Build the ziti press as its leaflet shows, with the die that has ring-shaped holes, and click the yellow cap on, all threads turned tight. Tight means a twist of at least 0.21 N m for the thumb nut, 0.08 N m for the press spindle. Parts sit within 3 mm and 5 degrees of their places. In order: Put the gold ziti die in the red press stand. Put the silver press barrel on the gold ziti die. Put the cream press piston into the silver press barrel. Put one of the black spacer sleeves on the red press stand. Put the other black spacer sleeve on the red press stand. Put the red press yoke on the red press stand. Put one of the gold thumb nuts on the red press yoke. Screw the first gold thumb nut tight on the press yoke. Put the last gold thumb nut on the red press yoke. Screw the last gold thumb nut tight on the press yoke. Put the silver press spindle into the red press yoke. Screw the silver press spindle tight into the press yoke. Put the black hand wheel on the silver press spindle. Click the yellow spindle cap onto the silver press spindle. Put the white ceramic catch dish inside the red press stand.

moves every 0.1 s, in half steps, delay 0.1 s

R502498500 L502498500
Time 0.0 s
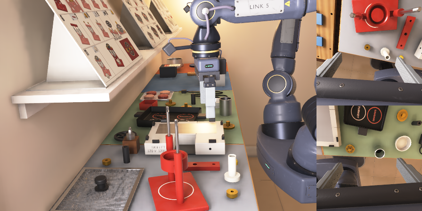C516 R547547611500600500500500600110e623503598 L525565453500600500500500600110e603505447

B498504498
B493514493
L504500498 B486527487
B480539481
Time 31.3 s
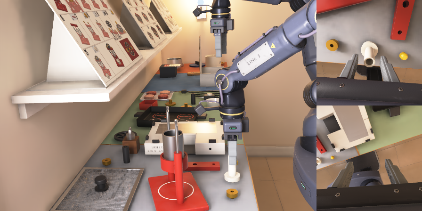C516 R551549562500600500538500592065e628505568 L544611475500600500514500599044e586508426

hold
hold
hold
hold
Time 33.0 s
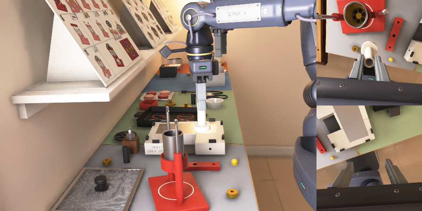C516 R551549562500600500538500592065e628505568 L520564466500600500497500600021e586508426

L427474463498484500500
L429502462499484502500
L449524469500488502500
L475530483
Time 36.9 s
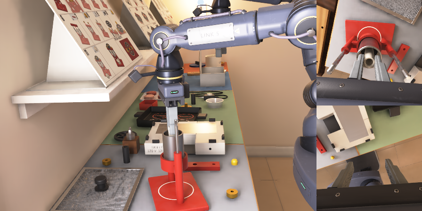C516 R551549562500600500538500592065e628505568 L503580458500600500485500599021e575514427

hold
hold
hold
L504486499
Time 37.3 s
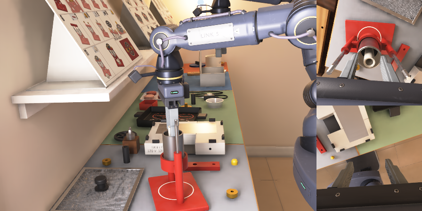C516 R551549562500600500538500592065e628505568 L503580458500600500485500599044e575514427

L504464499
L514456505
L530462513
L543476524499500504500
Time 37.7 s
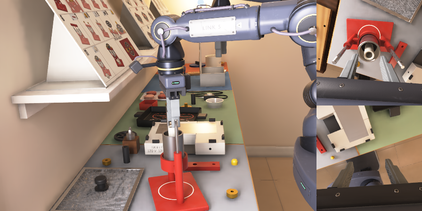C516 R551549562500600500538500592065e628505568 L506573459500600500484500599044e578512427

L548492537498504509500
L536506547498508517500
L514516548496512526500
L498520552498514532500
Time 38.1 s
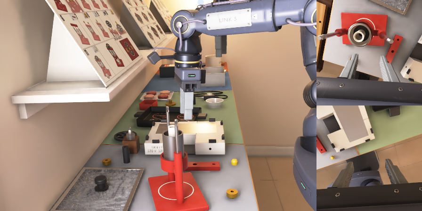C516 R551549562500600500538500592065e628505568 L513574468488599498490500599044e586508427

L492522551498514532500
L492522551500514533500
L490522552500514533500
L484524553500514535500
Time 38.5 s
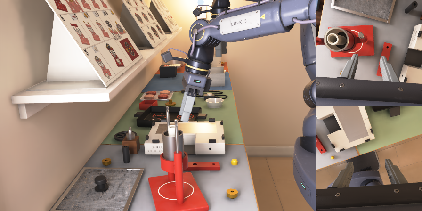C516 R551549562500600500538500592065e628505568 L511579479465594500500500600044e589506429

L477530557502514534500
L466536562502514533500
L451542568503514528500e460516547
L436546565503510522500
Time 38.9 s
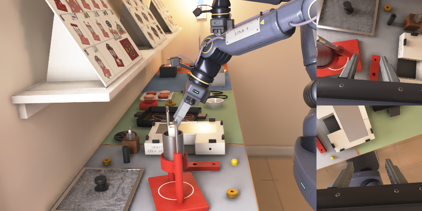C516 R551549562500600500538500592065e628505568 L503586493444583505510500599044e585508436

L424548552501506512500
L418548545
L416548542501500504500
L415548540
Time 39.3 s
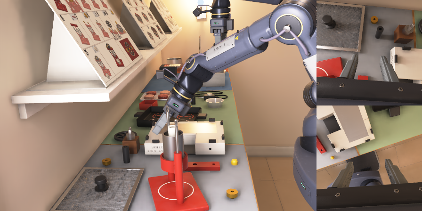C516 R551549562500600500538500592065e628505568 L486597504440580507513501599044e571516449

L415548540
L426542533
L444532524500500502500
L466518513
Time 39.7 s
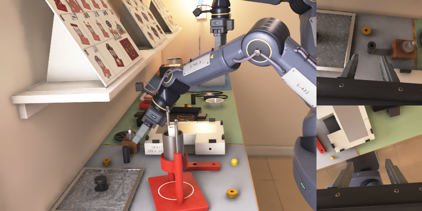C516 R551549562500600500538500592065e628505568 L471606512439579507513501599044e560529458

L486506503
hold
hold
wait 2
L500498498
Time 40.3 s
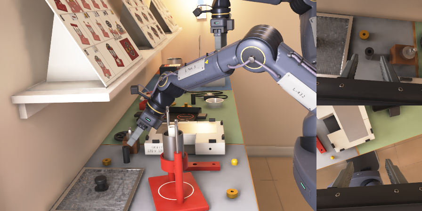C516 R551549562500600500538500592065e628505568 L469607512439579508513500599044e559531459

hold
L501498498
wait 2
L493510498
L485524499
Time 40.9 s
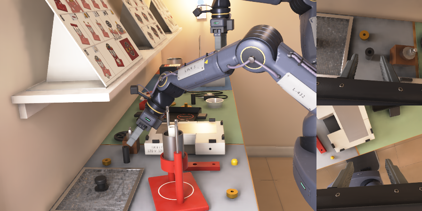C516 R551549562500600500538500592065e628505568 L469607512439579508513500599044e558531459

L479532499
L478530501
L480526501
L486520501
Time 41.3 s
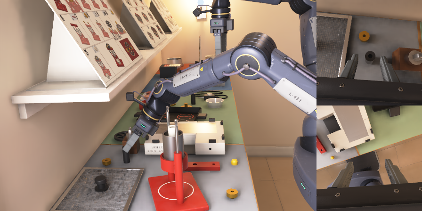C516 R551549562500600500538500592065e628505568 L464614513439579507513501599044e554537461

L492510500
hold
hold
hold
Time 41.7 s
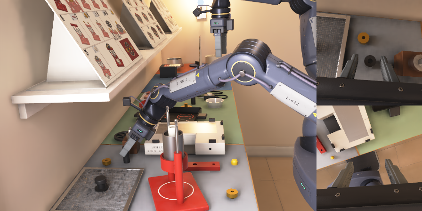C516 R551549562500600500538500592065e628505568 L462616513439579508513500599044e553539462

L501498498500500500469
hold
hold
hold
hold
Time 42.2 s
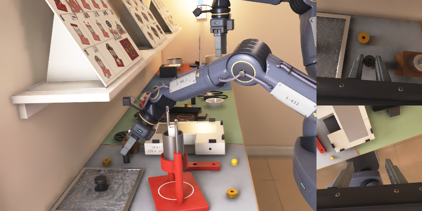C516 R551549562500600500538500592065e628505568 L462616513439579507513501599022e553539462

hold
L505486497
L509462496
L523440486
L544430470500498500500e532442461
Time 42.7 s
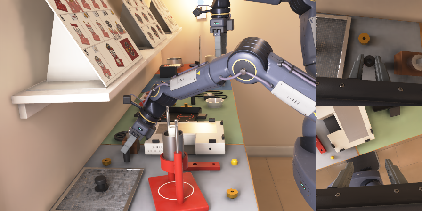C516 R551549562500600500538500592065e628505568 L463611512439579508513500599021e556534459

L558424461
L564422457500496500500
L566424457
L567420456500496500500
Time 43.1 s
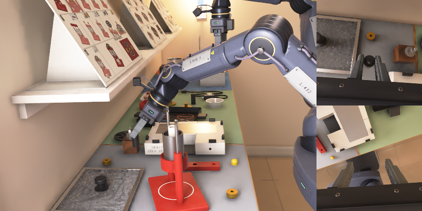C516 R551549562500600500538500592065e628505568 L475595505438579507511500599021e567519449

L567422456500496498500
L567422456500496498500
L566422457500496500500
L567420456500496500500
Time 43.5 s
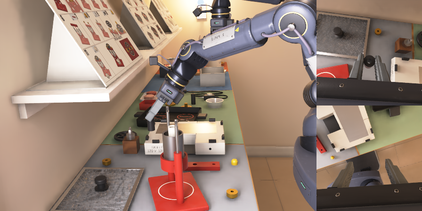C516 R551549562500600500538500592065e628505568 L489579496438579505509500600021e581509438

L569420454500496498500
L567422453500494498500
L560426444500490500500
L550434428500486500500
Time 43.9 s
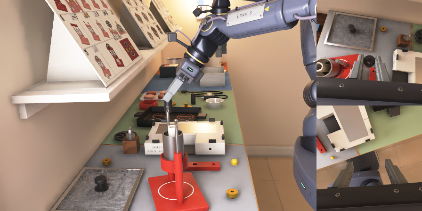C516 R551549562500600500538500592065e628505568 L503563486438579503505500600021e595504427

L533444409500478498500
L516458397500470498500
L500474391500464500500
L489488389500462500500
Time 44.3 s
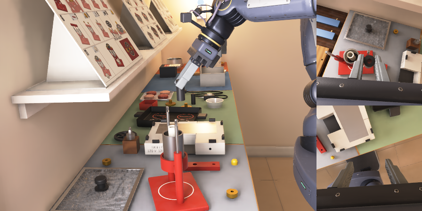C516 R551549562500600500538500592065e628505568 L508552467439579492487500599021e604503419

L485496397500464500500
L483498407500468500500
L488506429498476500500
L495520456498486500500
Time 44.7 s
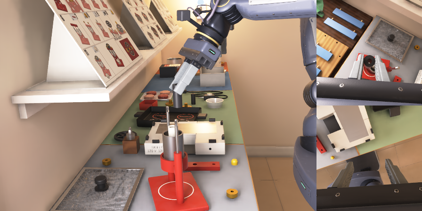C516 R551549562500600500538500592065e628505568 L505552446443579478464499593021e605503417

L500522482500492500500
L500512494
hold
hold
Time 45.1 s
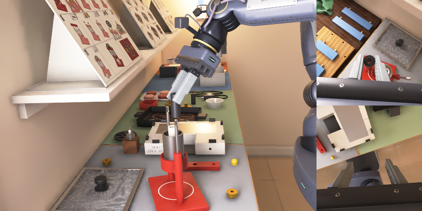C516 R551549562500600500538500592065e628505568 L504555442444579475459500591021e604503417

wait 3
L502498501
hold
L504500501
hold
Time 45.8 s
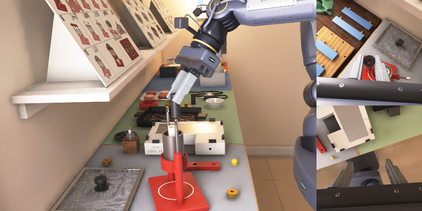C516 R551549562500600500538500592065e628505568 L504555443444579475459500591021e604503417

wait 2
L500502500
L500506500
L500510500
L502510500
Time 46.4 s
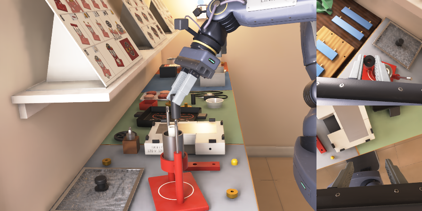C516 R551549562500600500538500592065e628505568 L504557443444579475459500591021e604503418

L504510499500500502500
L503508497
L503506497502500501500
L503504497504500501500
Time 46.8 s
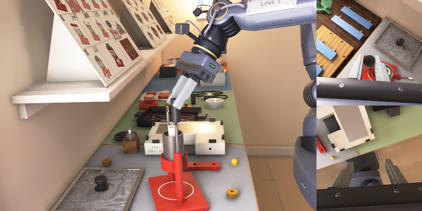C516 R551549562500600500538500592065e628505568 L504559443443579475459499591021e605503417

L505504497
L505506497502500501500
L503508497
L503510497
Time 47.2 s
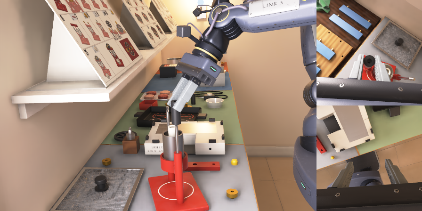C516 R551549562500600500538500592065e628505568 L504560442442578478459496591021e606503416

L503510497
L504508499498500499500
L502506500
L502504500495500497500
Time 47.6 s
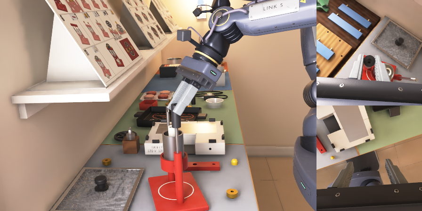C516 R551549562500600500538500592065e628505568 L504562443442579477459497591021e605503417

L502504501
L502504501496500499500
hold
hold
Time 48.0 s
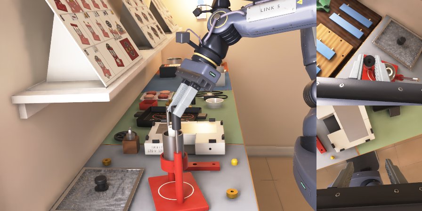C516 R551549562500600500538500592065e628505568 L504563443443579475459500591021e604504418

hold
L502520500
L502542500
L502558500
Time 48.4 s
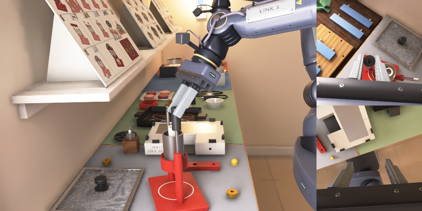C516 R551549562500600500538500592065e628505568 L504566443443579475459500591021e603504418

L502558501
L502546500
L504530499
L504514499
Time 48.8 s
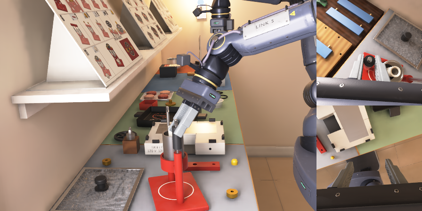C516 R551549562500600500538500592065e628505568 L504577443443579475459500591021e600504420

hold
hold
R499512523501500504480 L502500500500500500511
R496526550504500509500
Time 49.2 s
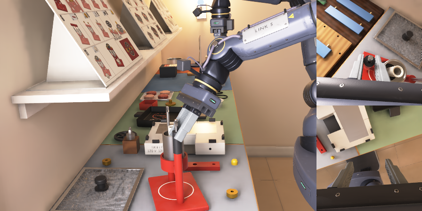C516 R551550562500600500538500593065e629505568 L504578443443579475459500591021e600504420

R492540576505502513500
R490548591506502515500
R490552599508500517500
R490552599508500517500
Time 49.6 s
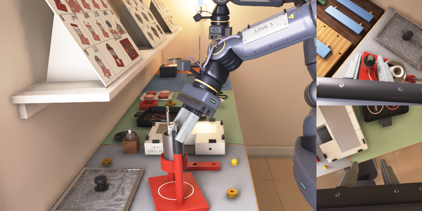C516 R549559579491600503539500592045e633505568 L504579443443579475459500591032e600504420

R490552601509500518500
R488552602509500518500 L504494501
R488552600507500519500 L514478505
R488554602506500517500 L525460508
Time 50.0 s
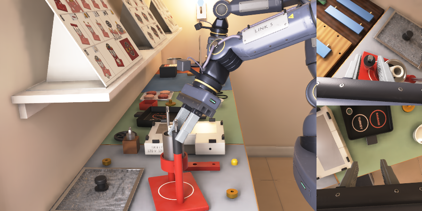C516 R546570600478597509539500592045e632505569 L505578443443579475459500591032e601504419

R490552601508500517500 L534442514
R490550599509500518500 L539434515
R488550600509500518500 L535440508501502496500
R488550602509500518500 L530454497504506491500
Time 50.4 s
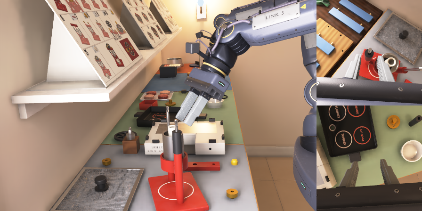C516 R544582622467593514538500592045e627507574 L512566446443579475460500592032e608503416

R488552600509500518500 L522470480506512484500
R487550598508502517500e471534550 L518480467507516480500
R488552600506502517500 L518482456508520475500
R488550602507500519500 L520482456508522475500
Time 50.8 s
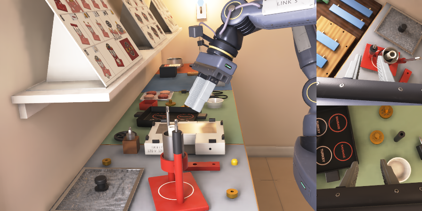C516 R541593643456588519539500592045e620514584 L516560441452586484469500595032e613504412

R487548598509500518500 L520482456506522476500
R486548594509500518500 L520482456506522474500
R490538575506500515500 L520482456503520472500
R493528555505500511500 L521482453503520472500
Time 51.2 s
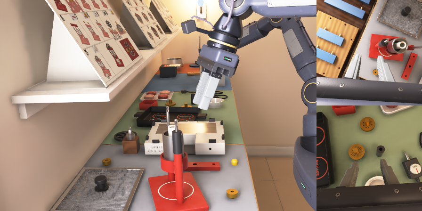C516 R539604664446581523539500592045e617526597 L520556432467594495484500599032e613504411

R496510526 L519482454503522472500
L521482452501522473500
R500496498 L521482453500520473500
L520482456500520475500
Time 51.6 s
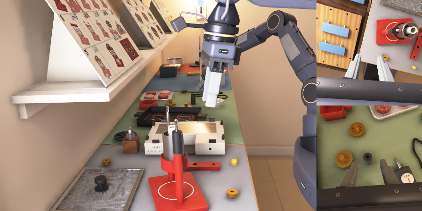C516 R538607669443579524539500592045e617528599 L524552423486599500500500600032e608504413

L516484465499516480500
L512490472499510486500
L507494486498506492500
L504498493
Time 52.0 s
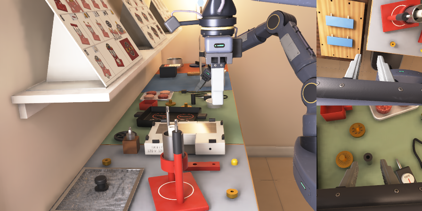C516 R538607669443579524539500592045e617528599 L527550417500600501510499599032e604505414

hold
hold
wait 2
R501498496
R500498494 L501500496
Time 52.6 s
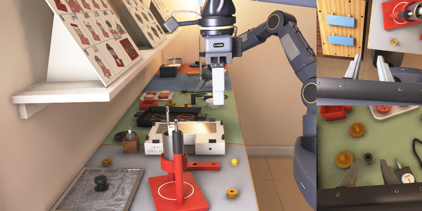C516 R538607669443579524539500592045e617528599 L527549416500600500511500599032e604505414

hold
hold
hold
R492510502
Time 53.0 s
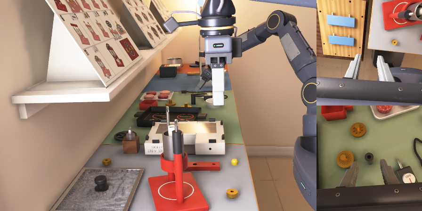C516 R538607669443579524539500592045e617528599 L527550416500600500511500599032e604505414

R483524506
R479532507
R480530509
R481526507
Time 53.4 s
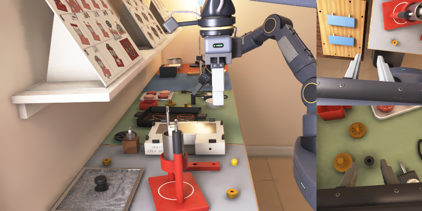C516 R534613671443579524539500592045e613533602 L526550416500600500511500599032e604505414

R485522506
R492510502
hold
hold
